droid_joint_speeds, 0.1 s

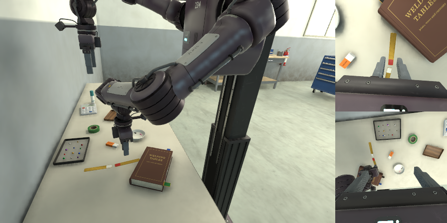R joints 115 35 -108 100 -84 19 153, 487 -157 389, 0 0 -100, 0 -100 0, 110. L joints 52 11 -87 79 -76 -35 -20, 379 -14 70, 0 0 -100, -14 99 0, 28. Torso joints 893. Base. Camera 389 594 541, -26 -86 -43, -96 27 5

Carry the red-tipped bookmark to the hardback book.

[0.00, 0.00, 0.00, 0.00, 0.00, 0.00, 0.00, 0.00, -0.03, 0.00, -0.03, -0.06, 0.09, -0.01, -0.08, 0.75, -0.001, 0.000, 0.000, 0.00]
